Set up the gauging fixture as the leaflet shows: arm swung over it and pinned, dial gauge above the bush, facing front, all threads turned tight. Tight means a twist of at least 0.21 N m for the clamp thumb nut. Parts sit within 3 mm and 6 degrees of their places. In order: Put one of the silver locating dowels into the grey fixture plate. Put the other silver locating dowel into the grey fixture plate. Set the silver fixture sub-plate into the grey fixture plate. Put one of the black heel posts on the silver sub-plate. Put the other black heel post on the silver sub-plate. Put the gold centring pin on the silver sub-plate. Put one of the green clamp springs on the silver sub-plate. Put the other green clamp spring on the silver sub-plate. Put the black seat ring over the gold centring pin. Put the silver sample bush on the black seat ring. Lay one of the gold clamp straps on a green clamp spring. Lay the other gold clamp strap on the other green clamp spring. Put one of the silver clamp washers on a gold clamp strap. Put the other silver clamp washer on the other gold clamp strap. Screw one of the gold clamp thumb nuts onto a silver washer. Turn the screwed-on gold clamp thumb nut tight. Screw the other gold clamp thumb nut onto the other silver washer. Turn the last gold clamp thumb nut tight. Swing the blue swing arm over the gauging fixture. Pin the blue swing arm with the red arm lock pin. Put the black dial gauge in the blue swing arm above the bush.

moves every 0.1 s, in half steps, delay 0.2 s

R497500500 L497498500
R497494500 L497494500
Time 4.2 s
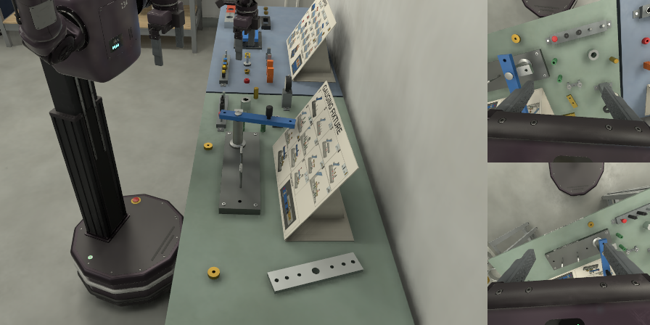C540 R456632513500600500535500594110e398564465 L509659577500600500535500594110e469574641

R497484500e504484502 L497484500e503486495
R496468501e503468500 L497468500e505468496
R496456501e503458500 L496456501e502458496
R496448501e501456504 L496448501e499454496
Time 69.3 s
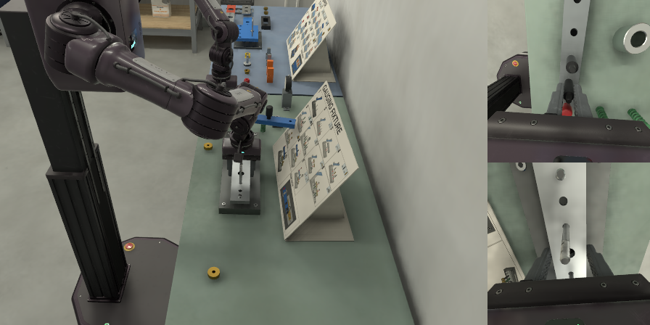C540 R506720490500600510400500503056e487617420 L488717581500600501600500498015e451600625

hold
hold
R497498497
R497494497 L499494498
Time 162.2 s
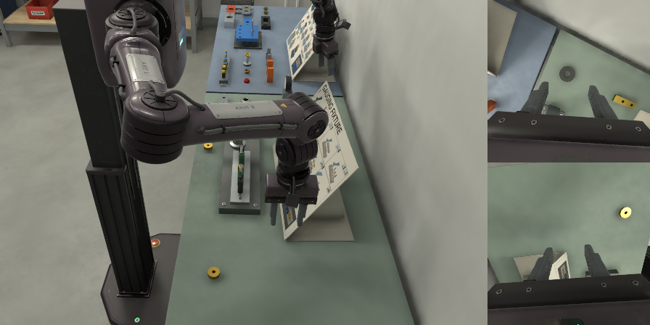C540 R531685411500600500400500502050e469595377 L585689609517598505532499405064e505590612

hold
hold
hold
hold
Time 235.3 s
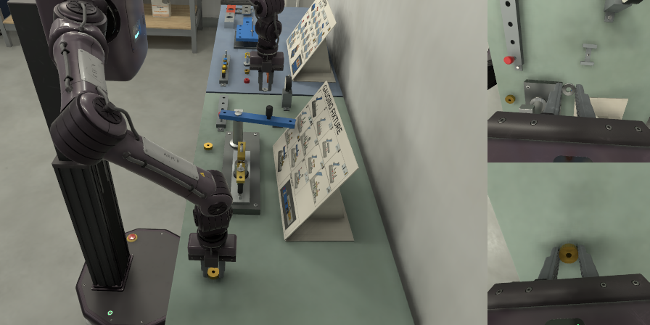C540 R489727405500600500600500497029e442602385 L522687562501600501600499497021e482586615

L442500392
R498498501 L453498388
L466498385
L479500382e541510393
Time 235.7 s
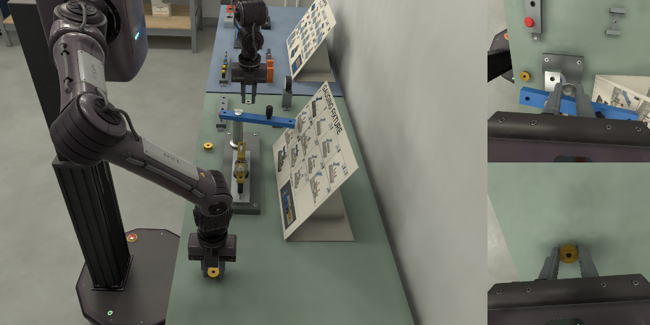C540 R489727405500600500600500497029e442603384 L510687538501600501600499497021e490587602

L487504381e534510391
L492508387e523516390
L495520403e514524405
L494530424e506528420
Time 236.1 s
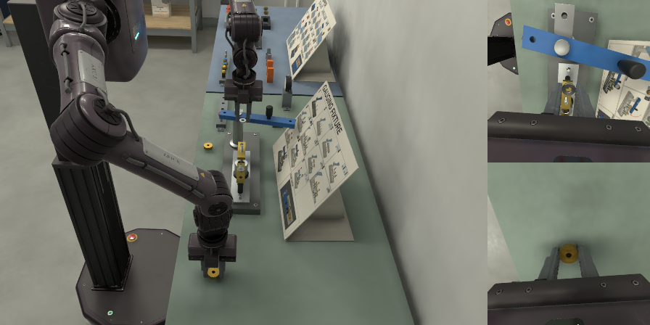C540 R489727404500600500600500497029e442602385 L507688512500600501600500497021e498590578

L497532456
L496530483
L497516497
hold
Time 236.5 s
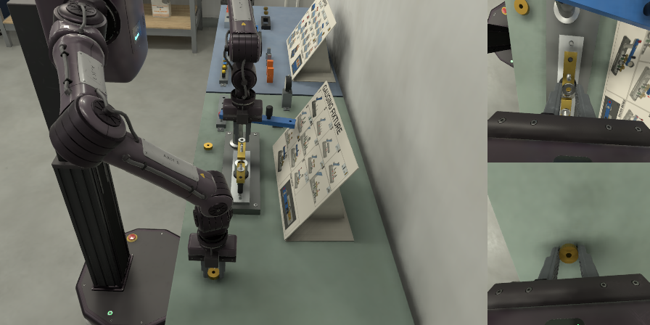C540 R489727404500600500600500497029e442603384 L506695500500600501600500497021e498595566

hold
hold
L497500503
L499504506
L498506510
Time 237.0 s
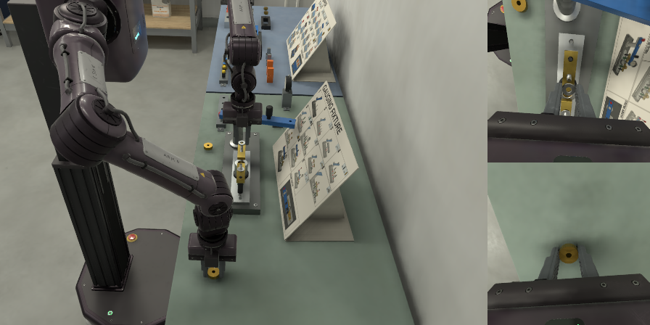C540 R489727405500600500600500497029e442603384 L507696500500600501600500497021e498596566

L499506511500498500500
L499506511
L498506510
L496508508
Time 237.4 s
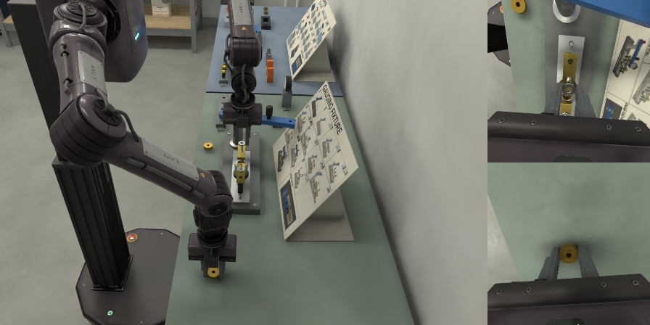C540 R489727405500600500600500497029e442603384 L507697502500600501600500498021e498596567

L497510505
L497510503
L498510501
L498510501
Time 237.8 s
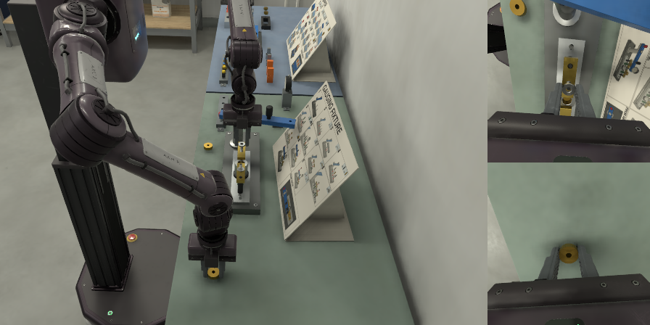C540 R489727405500600500600500497029e442603384 L507699503500600501600500498021e498598568

L498508501
L498508501
L497510503
L497510503
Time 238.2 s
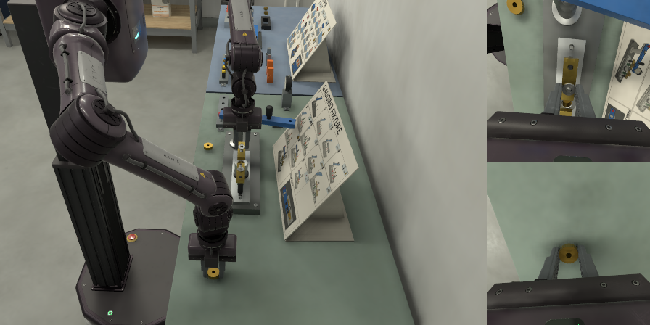C540 R489727405500600500600500497029e442603384 L507702502500600501600500498021e498599567

L498508504
L500504503500500500511
L498502501
L497502503
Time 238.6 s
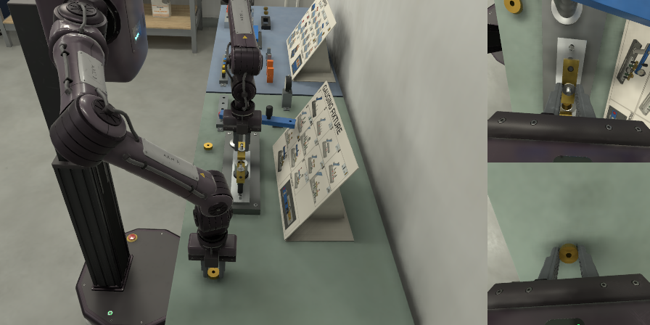C540 R489727405500600500600500497029e442603384 L507704503500600501600500498021e498600567

L497502503
hold
hold
hold
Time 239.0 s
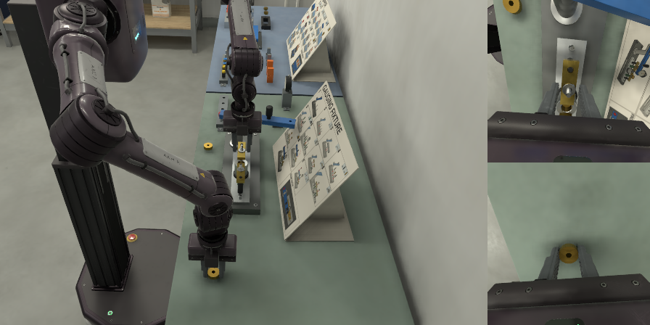C540 R489727405500600500600500497029e442603384 L507705503500600501600500498032e498601567

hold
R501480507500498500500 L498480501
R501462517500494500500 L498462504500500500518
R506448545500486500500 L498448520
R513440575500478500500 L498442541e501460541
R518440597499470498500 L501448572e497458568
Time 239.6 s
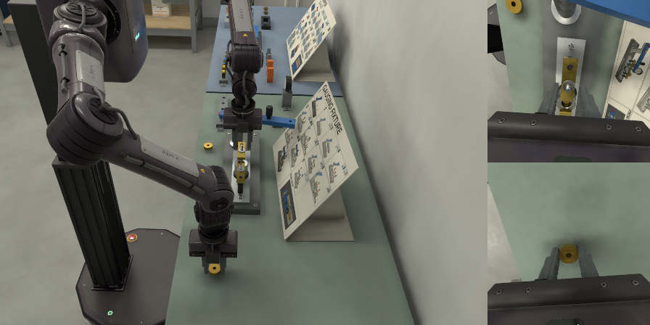C540 R490722407500600500600500500029e440601384 L507699503500600501600500498032e498597570

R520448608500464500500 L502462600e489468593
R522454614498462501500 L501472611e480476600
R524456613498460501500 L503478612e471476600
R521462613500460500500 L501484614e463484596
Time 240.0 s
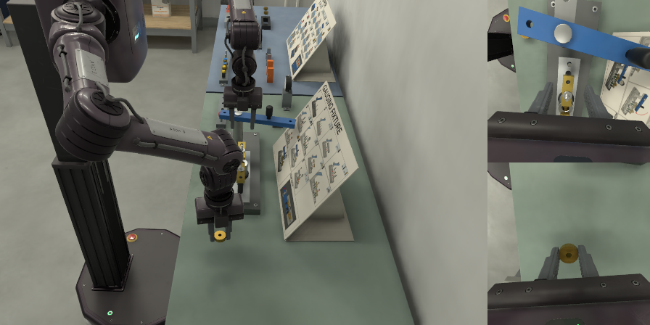C540 R494710428500600500597500524030e450600387 L507689520500600501600500498050e495589589

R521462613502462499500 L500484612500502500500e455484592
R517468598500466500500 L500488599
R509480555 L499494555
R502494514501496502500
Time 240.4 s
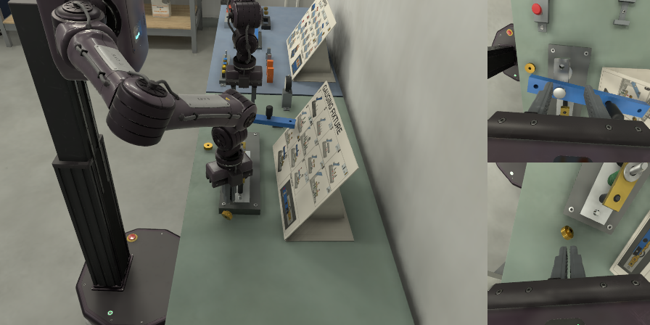C540 R499702453500600500586500552000e467599397 L508685544500600500600500497050e485585610

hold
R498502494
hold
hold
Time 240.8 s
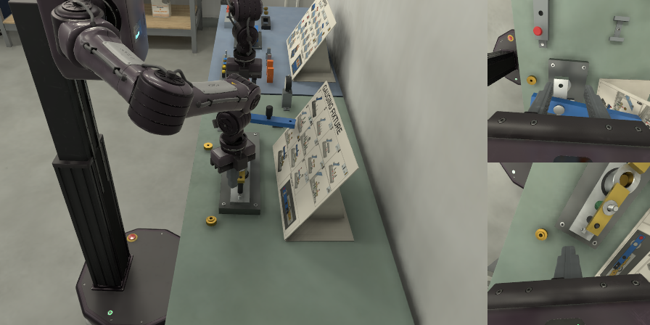C540 R500700457500600500583500556000e468599399 L508685549500600500600500497050e484585611

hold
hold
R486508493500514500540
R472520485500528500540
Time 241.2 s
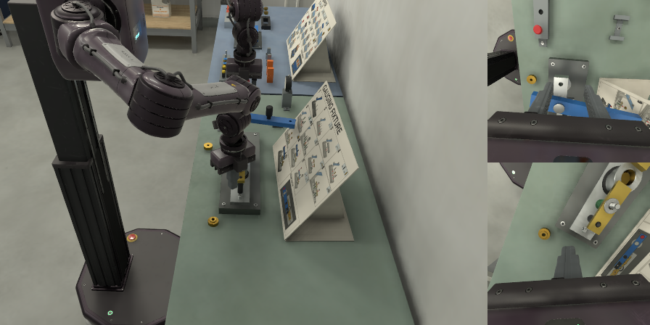C540 R500701457500600500583500556000e468599399 L508685549500600501600500497050e484585611

R457536476500540500540
R447548471499550498540
R451556473499552498533
R462556480500550500500
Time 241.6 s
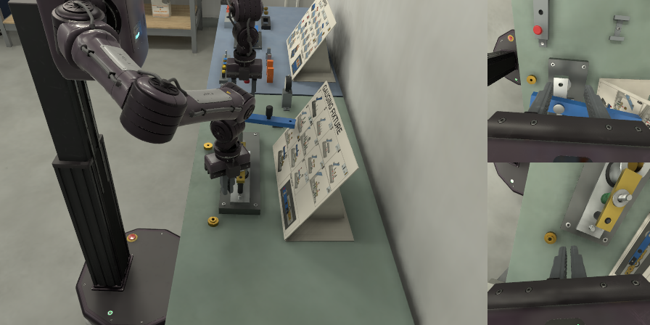C540 R494707453499600500594500534021e462603395 L508685548500600501600500497050e484585611

R477546488500544500500
R489532496499534498500
R496514501500518500500
R498502501
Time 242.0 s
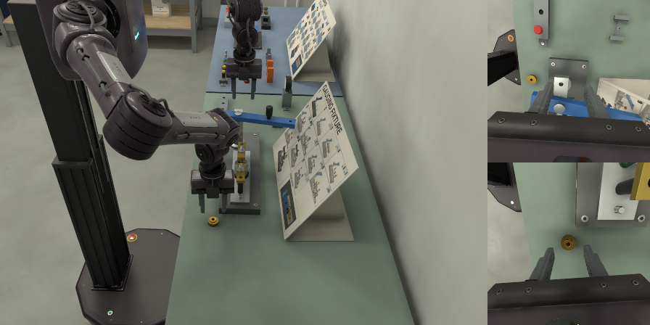C540 R487718449500600500600500499046e459608393 L508685548500600501600500497050e484585611

hold
hold
R498514501
R498532501
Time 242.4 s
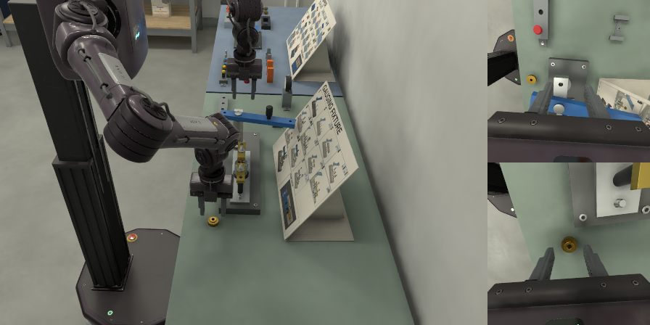C540 R487719449499600500600501494046e459608393 L508685548500600501600500497050e484585611

R500536500
R500532500500500497460
R498520501500500497460
R496508501500500500460
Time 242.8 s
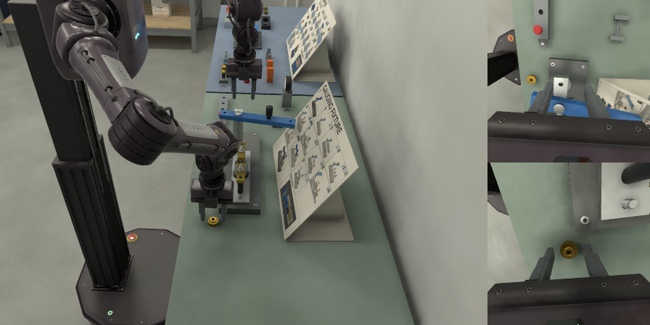C540 R487726449500600500600500494046e460612395 L508685548500600501600500497050e484585611

hold
hold
R500498500500502500463
hold
